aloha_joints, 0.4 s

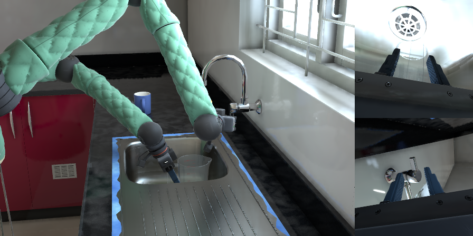R joints 125 16 135 112 128 93 29, 708 -652 998, 95 26 -18, -26 97 0, 42. L joints 85 -18 -112 79 -116 58 -110, 618 -490 755, 32 -27 -91, 64 76 0, 56. Torso joints 633. Camera -611 -1455 1503, 75 58 -31, 61 -79 -2
[1.492, -0.320, -1.952, 1.376, -2.029, 1.006, -1.925, 0.51, 2.183, 0.278, 2.351, 1.957, 2.227, 1.630, 0.508, 0.38, 0.633]

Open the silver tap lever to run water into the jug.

[1.553, -0.292, -1.910, 1.457, -2.000, 1.049, -1.903, 0.51, 2.184, 0.277, 2.351, 1.957, 2.227, 1.630, 0.507, 0.38, 0.633]
